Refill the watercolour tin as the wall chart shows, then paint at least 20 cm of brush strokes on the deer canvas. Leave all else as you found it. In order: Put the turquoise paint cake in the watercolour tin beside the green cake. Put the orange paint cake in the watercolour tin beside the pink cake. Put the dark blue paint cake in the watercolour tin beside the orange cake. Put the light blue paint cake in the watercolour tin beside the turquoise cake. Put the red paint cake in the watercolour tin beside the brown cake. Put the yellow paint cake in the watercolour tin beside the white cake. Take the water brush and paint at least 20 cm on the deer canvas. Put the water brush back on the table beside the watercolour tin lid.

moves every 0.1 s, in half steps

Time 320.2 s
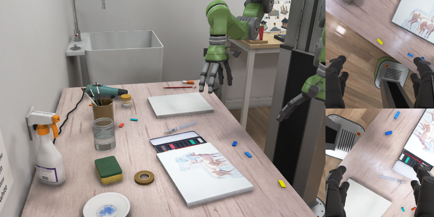C525 R545602523502599486437490423126t518426647i518574647m482574647r482426647e585562592 L595601441485599501432489573126t518574647i518426647m482426647r482574647e635567506

R501498502 L501498502
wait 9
B501501496
B503502485
R500500500 B505504471
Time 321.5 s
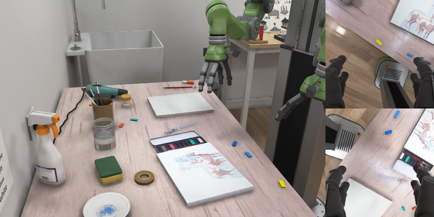C525 R544601524502599486436490424126t518426647i518574647m482574647r482426647e586562592 L593601441485599501434489574126t518574647i518426647m482426647r482574647e633567505

B507507457
B510509445
B512509437
B513510431
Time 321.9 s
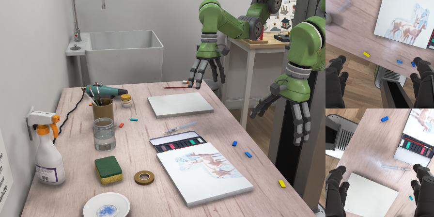C525 R537601533499599486425490435126t518426647i518574647m482574647r482426647e588562594 L571601444485599503446489584126t518574647i518426647m482426647r482574647e622567501

B513510429
B513510429
B512510432
B511509439
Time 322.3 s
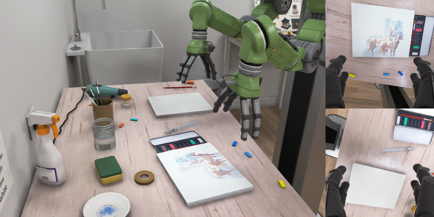C525 R529602547496599486413490453126t518426647i518574647m482574647r482426647e593562596 L543601453486599506465489593126t518574647i518426647m482426647r482574647e605567497

B509507450
B507506462
B505504475
B502502488
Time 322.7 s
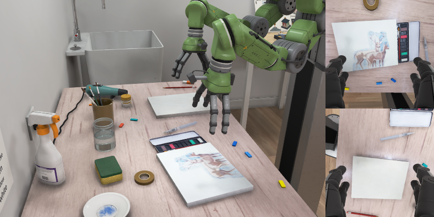C525 R525602556495599487407490464126t518426647i518574647m482574647r482426647e595562597 L529601460487599508477489597126t518574647i518426647m482426647r482574647e595567497

hold
hold
hold
hold
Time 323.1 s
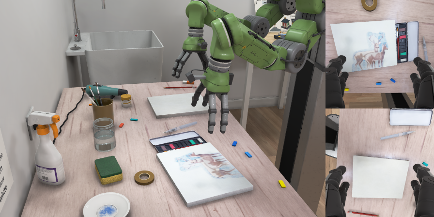C525 R526601557494599487407490464126t518426647i518574647m482574647r482426647e596562597 L529601461487599508477489597126t518574647i518426647m482426647r482574647e595567497

hold
R479494511500506502500 L492502508496504499500t500495500i500505500m500505500r500495500
R457490525497512505500 L482506516492508500500t500489500i500511500m500511500r500489500e497498503
R444486534496516507500 L472508522489510502500t500488500i500512500m500512500r500488500e501496504
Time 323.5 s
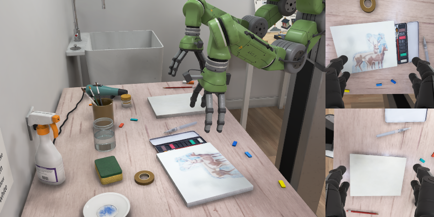C525 R521601559492599486406488468126t518426647i518574647m482574647r482426647e593563596 L526602462488599505480492598121t518569647i518431647m482431647r482569647e595567498

R439484539498518508500 L466510529487512503500t500490500i500511500m500511500r500489500
R435480546498520510500 L461512534485512504500t500493500i500511500m500511500r500489500
R434478552498520510500 L456514537484512506500t500495500i500511500m500511500r500489500
R432474560498520510500 L454514538486512507500t500495500i500511500m500511500r500489500
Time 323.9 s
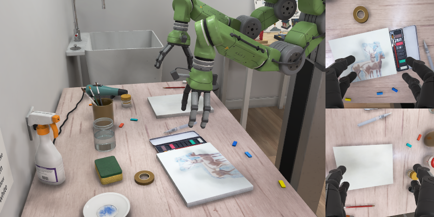C525 R506597568485598485403482483126t518426647i518574647m482574647r482426647e586562596 L517605469485599496489503599096t518557647i518446647m482446647r482554647e594569498

R433474564500522510500 L454514538487512509500t500494500i500511499m500511499r500489499
R436472567499522512500 L453516540489512510500t500493499i500511494m500511494r500489494
R443472566500520510500 L455514541491510512500t500492500i500512490m500512490r500488490
R452472562500518508500 L457514541493508513500t500491498i500513485m500513485r500487485
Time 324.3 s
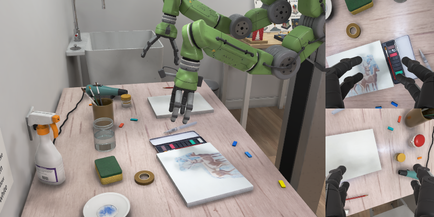C525 R491591583476596487403475498126t518426647i518574647m482574647r482426647e577561597 L506609477478597488497511599073t518549646i518460642m482460642r482540642e591573499

R459474558500516508500 L457514541495508513500t500491495i500511489m500511489r500489489
R466476554502514509500e481488512 L457514543495508513500t500491491i500510493m500510493r500490493
R473478545502512507500 L459514543497506514500t500491489i500510498m500510498r500490498
R485486527 L459516543499506514500t500489489i500506500m500506500r500494500
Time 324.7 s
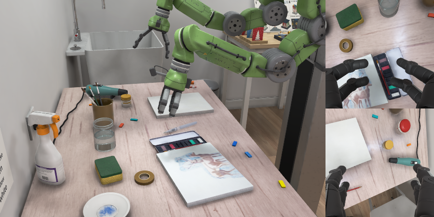C525 R483586594470595491405470509126t518426647i518574647m482574647r482426647e572559600 L496612486469594486501515599047t518537638i518474631m482474631r482526631e589576500

R498496510500502502500 L461516544499506514500t500490493i500505500m500505500r500495500
L462514546501506515500t500492496i500504500m500504500r500496500
L462514546501506515500t500492499r500497500
L464514547501504513500
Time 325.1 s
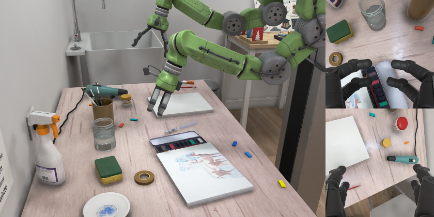C525 R482585596469595491405470510126t518426647i518574647m482574647r482426647e572559600 L486616496459590487504516599030t518525631i518479631m482479631r482521631e587578502

L466514547503504513500t500495500
L465516549505504514500t500500499i500502499m500502499r500497499
L465516549505504514500t500496497i500508496m500508496r500491496
R502498499 L467514550505504514500t500500499i500501500m500501500r500499500
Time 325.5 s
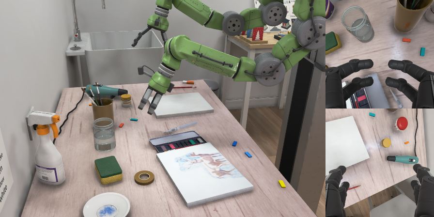C525 R482585596469595491405470509126t518426647i518574647m482574647r482426647e572559600 L478619507451587490505515599023t518521630i518482629m482482629r482517630e584580503

L469514550505504512500t500499501i500498501m500498501r500503501
L471514551507504512500
L473516551507504512500
L475516554508504510500
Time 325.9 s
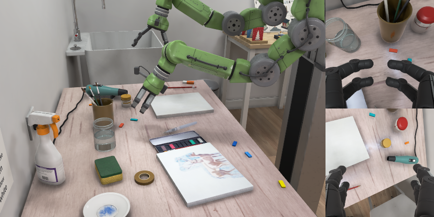C525 R482585596469595491405470509126t518426647i518574647m482574647r482426647e572559600 L471623519444582495506511599024t518520631i518481630m482481630r482520630e581581505

L475514554508504510500
L477516554510504511500
L479516554510502509500
L481516553510502509500
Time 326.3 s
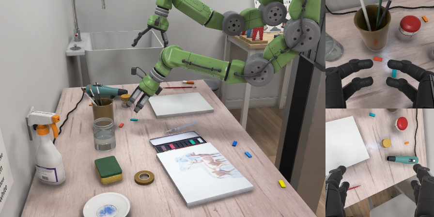C525 R482585596469595491405470509126t518426647i518574647m482574647r482426647e572559600 L465626531438579501508505600024t518520631i518481630m482481630r482520631e577581508

L482516549509504506500
L487520536507502504500
L494524525504502501500
L499524512
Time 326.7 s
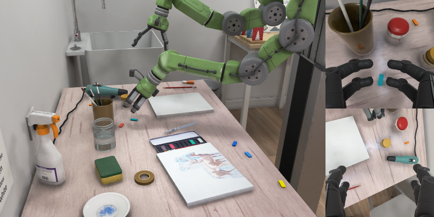C525 R482585596469595491405470509126t518426647i518574647m482574647r482426647e572559600 L461631540436577506509500600024t518520631i518481630m482481630r482520631e574581510

L501518502
L502510499
hold
hold
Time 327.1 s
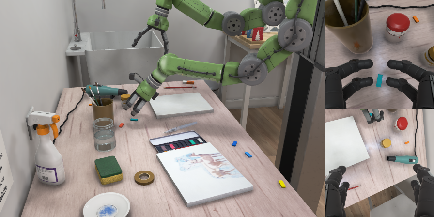C525 R482585596469595491405470509126t518426647i518574647m482574647r482426647e572559600 L461634540436577506510500600024t518520631i518481630m482481630r482520631e574582511

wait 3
L502496499
R504498499
hold
R502498499
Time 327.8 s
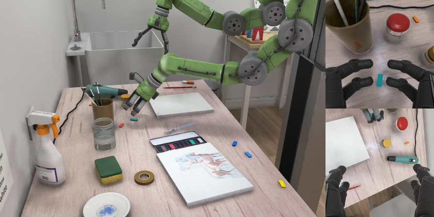C525 R482585596469595491405470509126t518426647i518574647m482574647r482426647e572559600 L461634540436577506510500600024t518520631i518481630m482481630r482520631e574582510

hold
L502502500
L502514500
L504528499502500500500
L504528499
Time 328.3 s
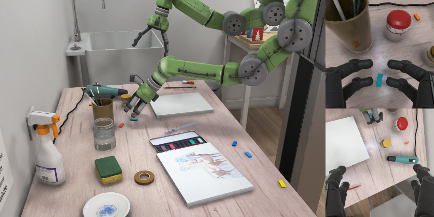C525 R482585595469595491405470509126t518426647i518574647m482574647r482426647e572559600 L461637540436577506510500600024t518520631i518481630m482481630r482520631e574582510

L502524499
L502518500
L500514500
L502516499
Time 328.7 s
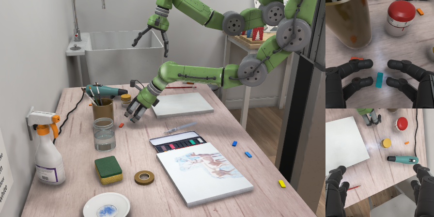C525 R482585595469595491405470509126t518426647i518574647m482574647r482426647e572559600 L461641540436576507510500600024t518520631i518481630m482481630r482520631e574583511

L502516499
hold
Lm500499501
hold
hold
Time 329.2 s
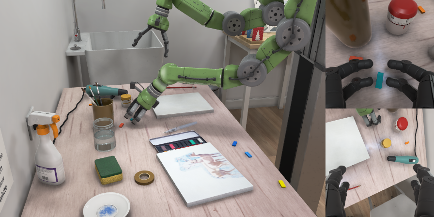C525 R482585595469595491405470509126t518426647i518574647m482574647r482426647e572559600 L461643540436576507510500600024t518520631i518481630m482481630r482520630e573583511

L502500499t500494500i500505500m500504501r500496501
L504492499
Lm500504500r500495500
Lt500497500i500505500m500505500r500495500
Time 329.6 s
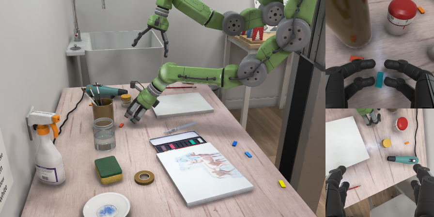C525 R482585595469595491405470509126t518426647i518574647m482574647r482426647e572559600 L462642540436577507510500600014t518515631i518485630m482484631r482516631e574583510

Lt500497500i500505500m500505500r500495500
Li500505500m500505500r500495500
Lt500497500i500505500m500505500r500495500
Lt500496500i500505500m500505500r500495500
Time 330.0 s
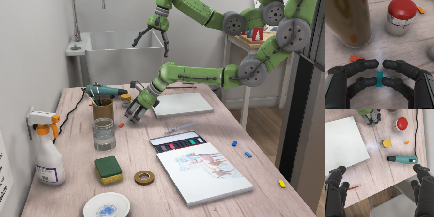C525 R482585595469595491405470509126t518426647i518574647m482574647r482426647e572559600 L462642540436576507510500600005t518511631i518491630m482489631r482511631e574583510

Lt500496500i500505500m500500499r500500499
Lt500496500i500504500m500500499r500500499
L500494500t500496500i500503500
L502472499t500500499i500501499m500502499r500498499
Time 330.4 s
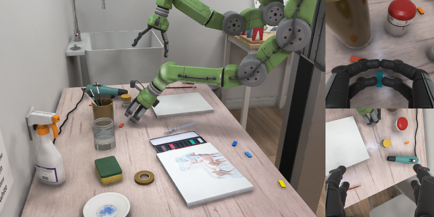C525 R482585595469595491405470509126t518426647i518574647m482574647r482426647e572559600 L462641540436577507510499600000t518507631i518494631m482489631r482512631e574583510

L509450498t500499498i500503498m500504498r500496498
L527434492
L544428488i500504498m500505498r500495498
L544440488
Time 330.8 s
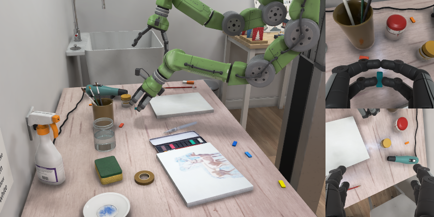C525 R482585595469595491405470509126t518426647i518574647m482574647r482426647e572559600 L468627539436576507510499600000t518508630i518495630m482489631r482511631e580583508

L533458490
L518480494
Lt500498499
hold
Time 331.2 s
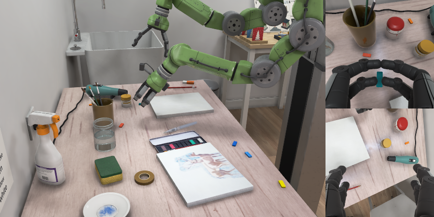C525 R482585595469595491405470509126t518426647i518574647m482574647r482426647e572559600 L471624537436576507510499600000t518508630i518495630m482489631r482511631e584583507

L502498500
hold
L502498499
hold
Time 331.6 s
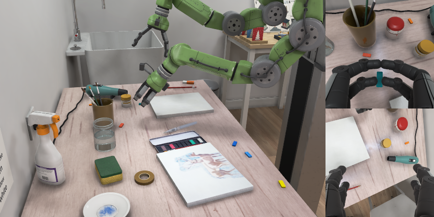C525 R482585595469595491405470509126t518426647i518574647m482574647r482426647e572559600 L471623537436576507510500600000t518508630i518495630m482489631r482511631e584583507

hold
Lt500499499i500502499
B502495496
B505484488
B508471478
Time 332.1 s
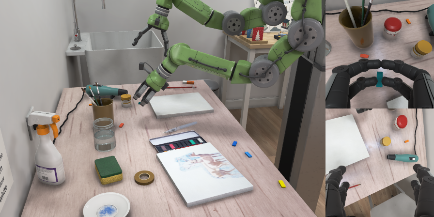C525 R482585599469595492405469511126t518426647i518574647m482574647r482426647e572559604 L470623541436576508511499599000t518508630i518495630m482489631r482511631e582583511

B511460469
B513451463
B514445459
B515444457
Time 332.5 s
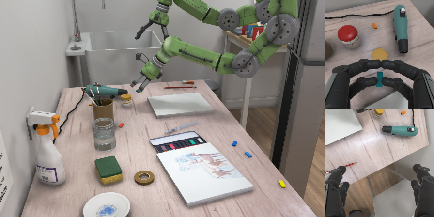C525 R483586636468595494407470521126t518426647i518574647m482574647r482426647e573559630 L465624580437577514522500598000t518508630i518495630m482489631r482511631e573583536

B514446458
B513451462
B511459468
B508469476
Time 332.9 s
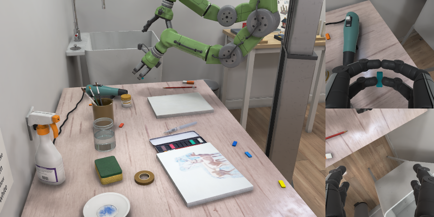C525 R490585674467594498410470532126t518426647i518574647m482574647r482426647e578559656 L465624620439577521533500594000t518508630i518495630m482489631r482511631e567583563

B505481486
hold
hold
B500500500
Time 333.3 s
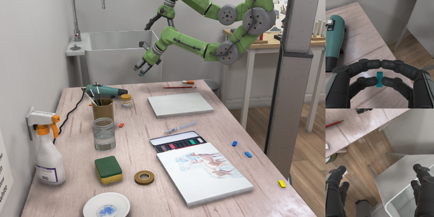C525 R492585681467595499411470534126t518426647i518574647m482574647r482426647e579559662 L466623628440576523535500593000t518508630i518495630m482489631r482511631e567583569

hold
hold
hold
hold
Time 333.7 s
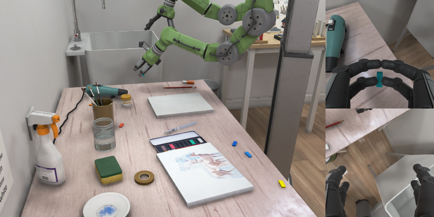C525 R492585682467595499411470534126t518426647i518574647m482574647r482426647e579559663 L466624629440576523536500593000t518508630i518495630m482489631r482511631e566583570

hold
hold
L494498476500488500500
L485500453498476500500
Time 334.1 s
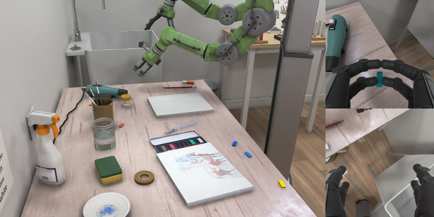C525 R492585682467595499411470534126t518426647i518574647m482574647r482426647e579559663 L465623627439577521532500595000t518508630i518495630m482489631r482511631e566583570

L480500431496464499500
L479500417496456499500
L482500405496452499500
L486502398496450499500
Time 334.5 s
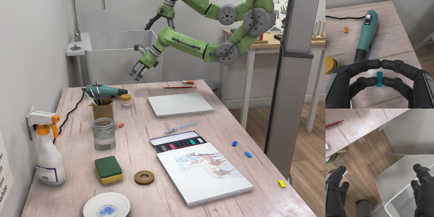C525 R492585682467595499411470534126t518426647i518574647m482574647r482426647e579559663 L461624612437577503507501600000t518508630i518495630m482489631r482511631e566583569

L492502397496450499500
L498502397496452499500
L502502398496454499500
L508504397496454499500
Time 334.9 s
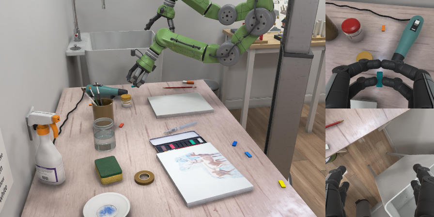C525 R492585682467595499411470534126t518426647i518574647m482574647r482426647e579559663 L459625586442578477468504595000t518508630i518495630m482489631r482511631e565582567

L515504397496454499500
L519504398494456499500
L522504398495458497500
L526504399497458497500
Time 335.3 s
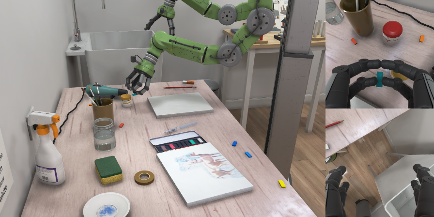C525 R492585682467595499411470534126t518426647i518574647m482574647r482426647e579559663 L463626566451578460442506581000t518508630i518495630m482489631r482511631e565582565

L530502402496458499500
L536504404496458499500
L540504405496458499500
L543504406496460499500t500498499
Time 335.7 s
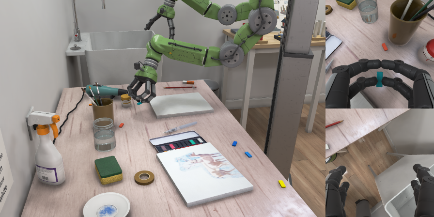C525 R492585682467595499411470534126t518426647i518574647m482574647r482426647e579559663 L471627541469577444418508556000t518508630i518495630m482489631r482511631e566582562

L547504406497460497500
L553504410497460497500
L556504413496460499500
L560506414496460499500
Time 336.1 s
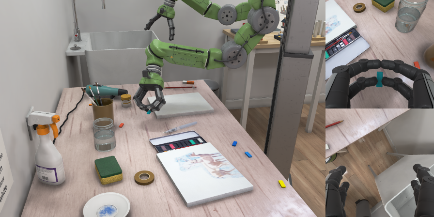C525 R492585682467595499411470534126t518426647i518574647m482574647r482426647e579559663 L482628521488576436405510530000t518508630i518495630m482489631r482511631e567583560

L563506417497460497500
L567506419497460497500
L572508425496460499500t500499499
L575508428496460499500
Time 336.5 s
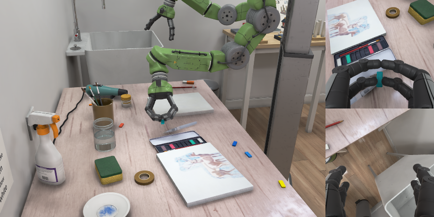C525 R492585682467595499411470534126t518426647i518574647m482574647r482426647e579559663 L495629506506575434401511504000t518508630i518495630m482489631r482511631e568583557

L579508431497460497500
L579508437497462497500
L574512448497464497500
L563516460497470497500
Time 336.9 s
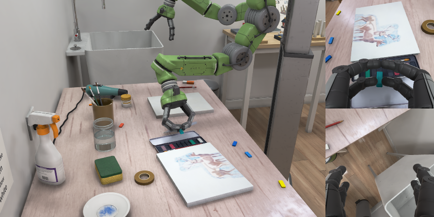C525 R492585682467595499411470534126t518426647i518574647m482574647r482426647e579559663 L514632490528573438405512472000t518508630i518495630m482489631r482511631e569583555

L541524475496480499500
L521528489498490500500
L509520498
hold
